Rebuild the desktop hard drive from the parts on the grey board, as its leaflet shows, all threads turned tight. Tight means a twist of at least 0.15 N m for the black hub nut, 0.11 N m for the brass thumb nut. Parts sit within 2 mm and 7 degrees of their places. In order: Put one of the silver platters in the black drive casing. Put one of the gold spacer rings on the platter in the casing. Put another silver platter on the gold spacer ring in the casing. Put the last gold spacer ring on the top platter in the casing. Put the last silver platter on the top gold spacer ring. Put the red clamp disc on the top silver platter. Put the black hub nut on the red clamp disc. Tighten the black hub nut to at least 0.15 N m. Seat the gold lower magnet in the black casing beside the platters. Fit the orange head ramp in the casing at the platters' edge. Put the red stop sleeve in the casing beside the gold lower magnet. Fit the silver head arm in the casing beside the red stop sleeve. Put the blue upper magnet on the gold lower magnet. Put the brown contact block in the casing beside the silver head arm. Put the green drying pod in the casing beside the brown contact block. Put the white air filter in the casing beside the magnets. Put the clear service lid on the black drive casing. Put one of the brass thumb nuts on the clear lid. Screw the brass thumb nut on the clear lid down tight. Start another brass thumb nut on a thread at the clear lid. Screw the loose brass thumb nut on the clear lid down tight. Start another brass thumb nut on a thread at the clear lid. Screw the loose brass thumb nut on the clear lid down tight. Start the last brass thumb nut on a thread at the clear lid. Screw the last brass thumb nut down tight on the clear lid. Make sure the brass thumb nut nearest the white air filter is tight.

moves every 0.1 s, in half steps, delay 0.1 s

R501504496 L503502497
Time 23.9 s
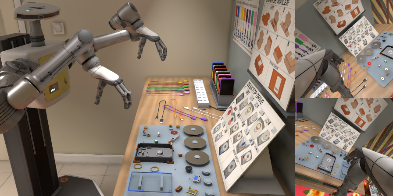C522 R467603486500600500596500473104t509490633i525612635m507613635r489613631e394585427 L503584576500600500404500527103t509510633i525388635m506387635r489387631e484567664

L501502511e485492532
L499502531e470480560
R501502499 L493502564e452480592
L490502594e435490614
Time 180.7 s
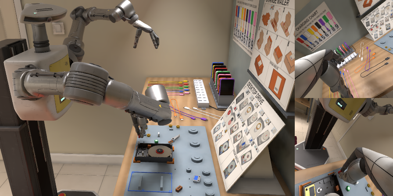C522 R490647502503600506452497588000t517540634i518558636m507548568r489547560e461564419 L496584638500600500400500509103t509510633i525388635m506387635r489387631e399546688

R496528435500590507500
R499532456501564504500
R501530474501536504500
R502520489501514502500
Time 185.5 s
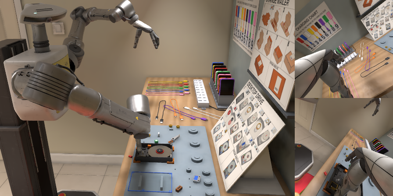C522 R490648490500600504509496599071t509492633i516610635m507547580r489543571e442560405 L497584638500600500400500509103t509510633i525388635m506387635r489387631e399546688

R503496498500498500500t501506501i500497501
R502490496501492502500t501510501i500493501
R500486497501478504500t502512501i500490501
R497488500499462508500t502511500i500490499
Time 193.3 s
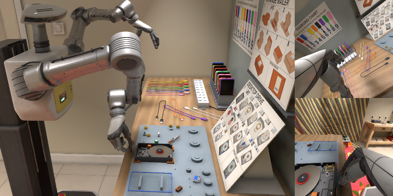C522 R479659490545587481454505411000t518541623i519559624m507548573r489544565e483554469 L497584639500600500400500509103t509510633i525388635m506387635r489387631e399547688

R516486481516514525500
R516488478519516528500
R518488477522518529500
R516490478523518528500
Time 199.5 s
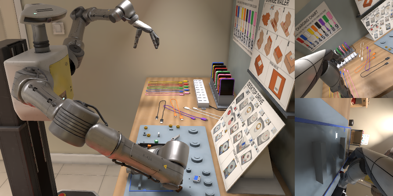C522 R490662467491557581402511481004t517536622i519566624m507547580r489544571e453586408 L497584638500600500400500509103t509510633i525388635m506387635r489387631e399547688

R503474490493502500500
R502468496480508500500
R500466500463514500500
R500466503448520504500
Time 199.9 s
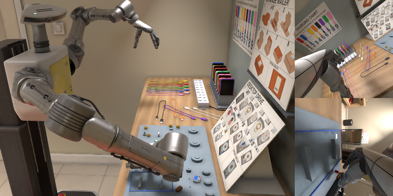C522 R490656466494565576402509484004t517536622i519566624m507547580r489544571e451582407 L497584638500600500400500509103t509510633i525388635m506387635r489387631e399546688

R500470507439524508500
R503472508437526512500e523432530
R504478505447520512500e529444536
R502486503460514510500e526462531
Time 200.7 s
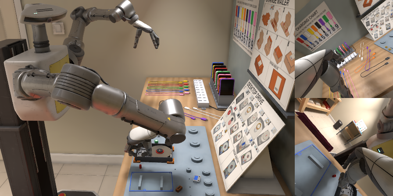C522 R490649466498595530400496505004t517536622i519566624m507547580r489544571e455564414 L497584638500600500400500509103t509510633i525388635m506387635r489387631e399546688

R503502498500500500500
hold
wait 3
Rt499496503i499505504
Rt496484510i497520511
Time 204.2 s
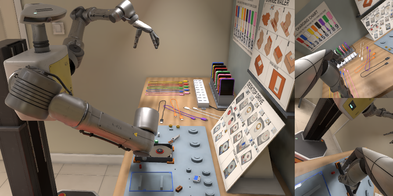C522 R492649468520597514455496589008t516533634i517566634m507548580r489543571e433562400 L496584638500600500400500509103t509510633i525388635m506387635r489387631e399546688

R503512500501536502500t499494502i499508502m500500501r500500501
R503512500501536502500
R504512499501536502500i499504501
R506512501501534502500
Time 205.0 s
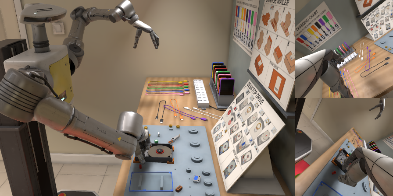C522 R493653469521598503506496600009t516533634i516568635m507547580r489543571e427562397 L497584638500600500400500509103t509510633i525388635m506387635r489387631e399546688

hold
hold
hold
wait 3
R499508498
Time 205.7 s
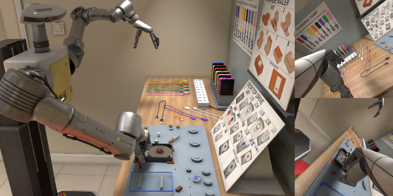C522 R493653469521598502508496600009t516533634i516568635m507547580r489543571e427562397 L497584638500600500400500509103t509510633i525388635m506387635r489387631e399546688

R496512498
R493520498
R490524497
R490528497
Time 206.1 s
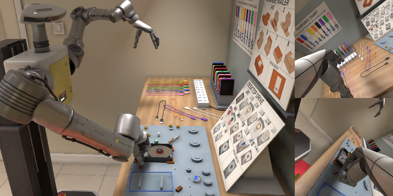C522 R492656469522598502508496600009t516533634i516568635m507547580r489543571e426563396 L496584638500600500400500509103t509510633i525388635m506387635r489387631e399546688

R495526496
R499522498
R502516499
hold
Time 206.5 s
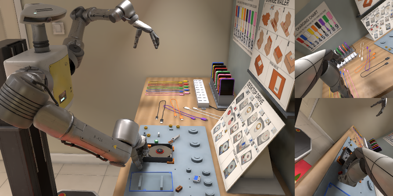C522 R491660469521598502508496600009t516533634i516568635m507547580r489543571e427565396 L497584638500600500400500509103t509510633i525388635m506387635r489387631e399546688

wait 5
R502504496
hold
hold
hold
Rt501505500i501497500
Rt501506500i501495500
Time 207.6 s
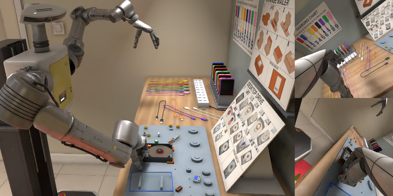C522 R491660469521598502508496600009t516533634i516568635m507547580r489543571e427566396 L497584638500600500400500509103t509510633i525388635m506387635r489387631e399546688

Rt501506500
Rt501505500i500495500
Rt501504500i500495500
Rt501504500i500495500
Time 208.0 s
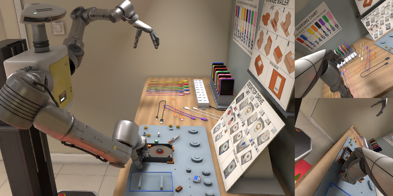C522 R491660469521598502508496600000t517539634i517563636m507547580r489543571e427566396 L497584638500600500400500509103t509510633i525388635m506387635r489387631e399546688

Rt500502499i500497499
Rt500507497i501494497m500500497r500500498
Rt500507497i501493497r500500497
R502498499t501509498i501492498m500500496r500500497
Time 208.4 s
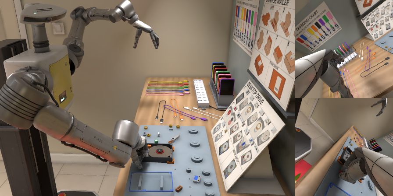C522 R491660469521598502508496600000t517540634i517561636m507547580r489543571e427566396 L497584638500600500400500509103t509510633i525388635m506387635r489387631e399546688

R501488502500502503500t500508498m500500497r500500497
R502474509501502504500t500507498m500500497r500500497
R503462530502500509500t500507498m500500497r500500497e524460522
R502458556502498516500e544456532
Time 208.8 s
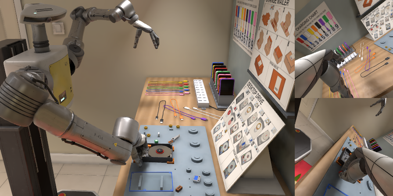C522 R490657470520598502509496599000t517541634i517561636m507547575r489544567e427564396 L497584638500600500400500509103t509510633i525388635m506387635r489387631e399546688

R504470575501500522500t500508498m500500497r500501497e564468539
R503494580502500526500
R502510569503500520500t500508497m500500497
R501516544502500513500t500507497m500501498r500501499
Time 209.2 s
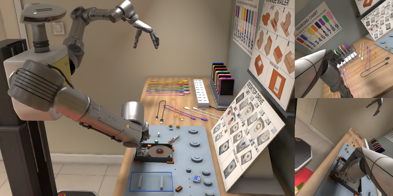C522 R490651482509600503510496599000t517541635i517561636m507547572r489544564e438558403 L497584639500600500400500509103t509510633i525388635m506387635r489387631e399546688

R500514520502500506500
hold
Rt500508498r500501499
R503504498
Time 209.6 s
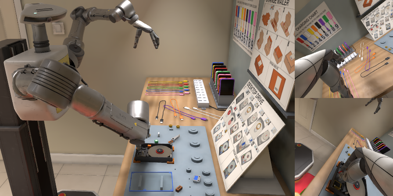C522 R489653490500600504510496599000t517541634i517561636m507548570r489545562e444559407 L497584638500600500400500509103t509510633i525388635m506387635r489387631e399546688

hold
hold
Rt500507498
hold
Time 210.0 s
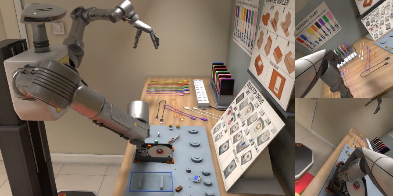C522 R490653490500600504510496599000t517541634i517561636m507548570r489546561e444559407 L497584638500600500400500509103t509510633i525388635m506387635r489387631e399546688

hold
R502508496t500508498
R502512496
R502518496
R502520496t500507498
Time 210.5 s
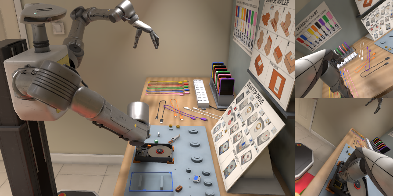C522 R489655490500600504510496599000t517541635i517561636m507548570r489546561e444560406 L497584638500600500400500509103t509510633i525388635m506387635r489387631e399546688

R502518496t500507498
R503514498t500507498
R502510499t500507498
Rt500508498
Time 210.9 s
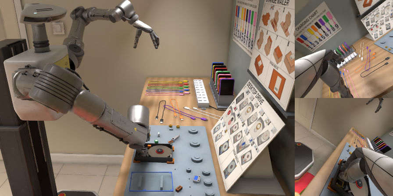C522 R490657490500600504510496599000t517541635i517561636m507548570r489546561e445562406 L497584638500600500400500509103t509510633i525388635m506387635r489387631e399546688

Rt500507498
Rt500508497
Rt500506498i501494498
Rt500502499i500498499
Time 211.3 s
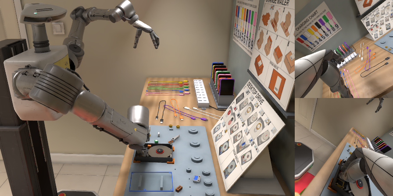C522 R489658490500600504510496599000t517541635i517561636m507548570r489546561e445562406 L497584638500600500400500509103t509510633i525388635m506387635r489387631e399546688

Rt500499500i500501500
hold
Rt500499500i500501500
Rt500499500i500501500
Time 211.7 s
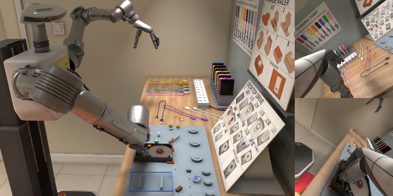C522 R489658490500600504510496599000t517539635i517562636m507549570r489546561e445562406 L497584638500600500400500509103t509510633i525388635m506387635r489387631e399546688

Rt499497500i499503500
Rt499495500i499505500m500500502r500499503
Rt499496500m500501504r500499505
Rt500498500i500502500m500499507r500498507
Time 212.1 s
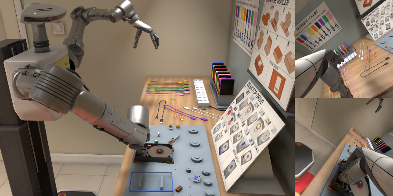C522 R489658490500600504510496599005t516535635i517565636m507549571r489545563e445562406 L497584638500600500400500509103t509510633i525388635m506387635r489387631e399546688

Rm500499504r500499506
Rm499500503r500499504
Rm499500502r500499503
R503498498
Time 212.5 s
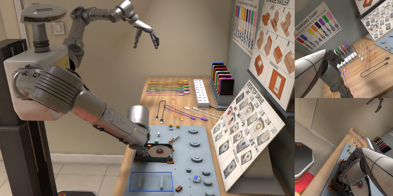C522 R489658490500600504510496599007t516534635i517567636m507548577r489544570e445562406 L497584638500600500400500509103t509510633i525388635m506387635r489387631e399546688

R506492501500496500500m500500502
R522486513500486500500m500500502
R544482529500472500500
R573486550498454501500m500499501
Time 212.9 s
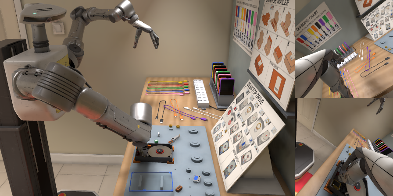C522 R491656491500600504506496600007t516534635i517567636m507548579r489543571e447562408 L496584638500600500400500509103t509510633i525388635m506387635r489387631e399546688

R595492566498440501500m500499501
R609498578500430500500
R611502582500428500500
R607504580500430500500
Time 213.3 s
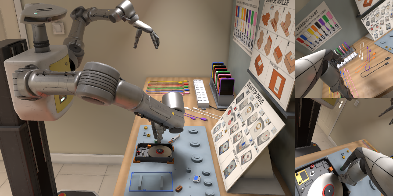C522 R511653506498600504460496592006t516534635i517566636m507547580r489543571e467566425 L497584639500600500400500509103t509510633i525388635m506387635r489387631e399546688

R596504571500436500500
R571504552499452498500
R547506532499470498500
R524506512499486498500
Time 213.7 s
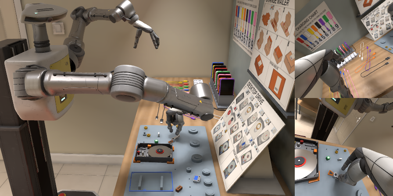C522 R527653518496600504429495571006t516534635i517566636m507547580r489543571e484577455 L497584639500600500400500509103t509510633i525388635m506387635r489387631e399546688

R508506501
hold
hold
hold
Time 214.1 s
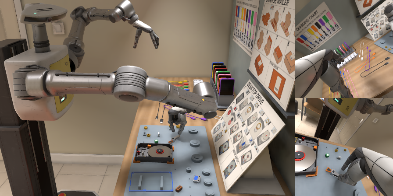C522 R530653520496600503425495566006t516534635i517566636m507547580r489543571e486579461 L496584638500600500400500509103t509510633i525388635m506387635r489387631e399546688

hold
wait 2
R502506496t500498500i500502500
R500510493t499496500i499505500
R496518491500498500500
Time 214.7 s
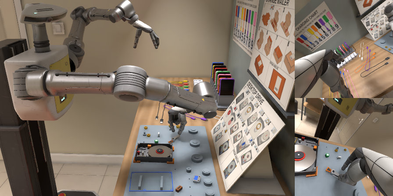C522 R530653520496600503425496566006t516534635i517566636m507547580r489543571e486579461 L496584638500600500400500509103t509510633i525388635m506387635r489387631e399546688

R493522488
R494526489
R497526490
R500522493500498500500
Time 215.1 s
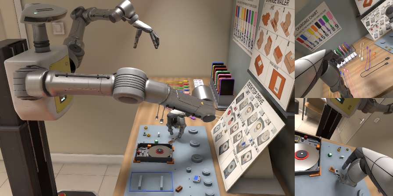C522 R528657518497600503424496565012t515530635i516571636m507547581r489543571e486581459 L497584638500600500400500509103t509510633i525388635m506387635r489387631e399546688

R502516496
R502510499
hold
hold
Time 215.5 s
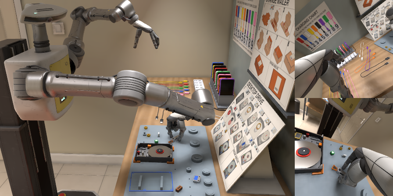C522 R528660518497600502424496565012t515530635i516571636m507547581r489543571e486583460 L497584638500600500400500509103t509510633i525388635m506387635r489387631e399546688

hold
Rt501506500i501495500
Rt501507500i501493500
Rt501507500i500493500
Rt501506500i500493500
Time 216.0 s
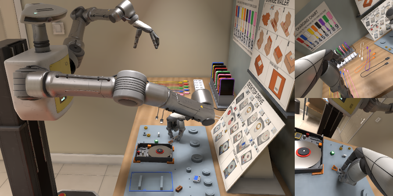C522 R528660518497600502424496565005t516536635i517566636m507547580r489543571e486583459 L497584638500600500400500509103t509510633i525388635m506387635r489387631e399546688

Rt501505500i501493500
Rt501505500
Rt500504498i501494497m500500499
Rt501509497i502490496m500500497r500501498
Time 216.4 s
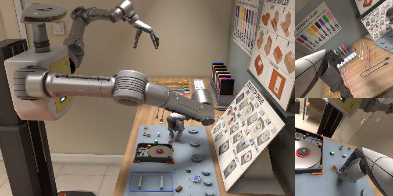C522 R528660518497600502424496565000t516538635i517562637m507547580r489543571e486583459 L496584638500600500400500509103t509510633i525388635m506387635r489387631e399546688

Rt501513495i502487495m500500496r500500497
Rt502513496i502488496r500500497
R502500499t501513496m500500497r500500497
R502496499t501512496m500500497r500500497
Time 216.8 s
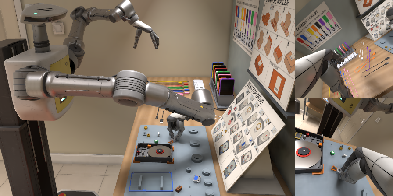C522 R528660518497600502424496565000t517539634i518561636m507547577r489543568e486583459 L497584638500600500400500509103t509510633i525388635m506387635r489387631e399546688

R497484492t501512496m500500497r500500497e497470500
R485468484t501512496m500500497r500501497e494456485
R465456466500498500500
R440456447500496500500t501512496m500500497r500501497
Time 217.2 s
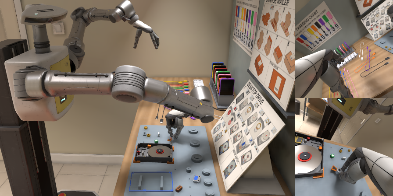C522 R527657517497600502424496565000t517539634i518561636m507547573r489544565e485578457 L497584639500600500400500509103t509510633i525388635m506387635r489387631e399547688

R418470427500494500500
R404486415501492502500t502512496m500500497r500501497
R401502412501492502500
R407514420500492503500t502512496m500501498r500501498
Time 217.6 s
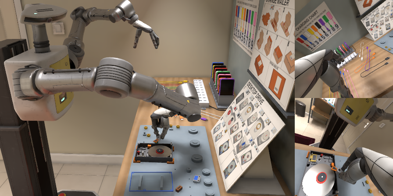C522 R508650502498600502421497561000t517539634i518561636m507547570r489545561e476567439 L496584638500600500400500509103t509510633i525388635m506387635r489387631e399547688

R428522437501494504500
R456522461501496504500
R480520477
hold
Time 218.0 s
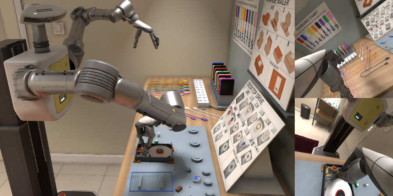C522 R495653491498600503419497558000t517540634i518561636m507548569r489546560e467565426 L496584638500600500400500509103t509510633i525388635m506387635r489387631e399547688

hold
R502502499
hold
hold
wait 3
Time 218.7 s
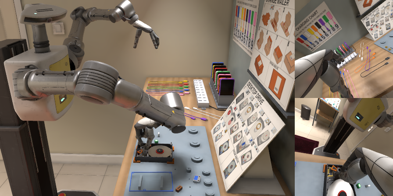C522 R495653490497600502419496558000t517539634i518561636m507548569r489546560e466565425 L497584638500600500400500509103t509510633i525388635m506387635r489387631e399547688

R502504499498502501500
R503506500495504504500
R504508502494506505500
R504510502494506505500
R503510500495504504500
